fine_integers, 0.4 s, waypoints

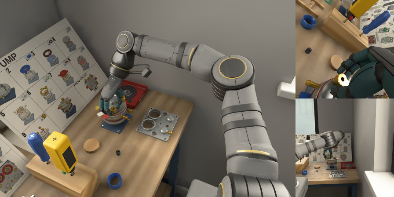R 476 -205 104, 0 -1 -100, 32 95 -1, 21, tips 13 22 104, 20 57 105, 6 56 105. Base. Camera 143 204 638, 33 -64 -69, -90 -43 -3
47646,-20544,10397,-5024,-30994,158,2122,1258,2241,10411,2048,5651,10500,557,5596,10526,0,0,0

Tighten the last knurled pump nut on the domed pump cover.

47730,-20432,10622,5353,-30937,42,2168,1275,2255,10411,2048,5662,10499,394,5703,10497,0,0,1
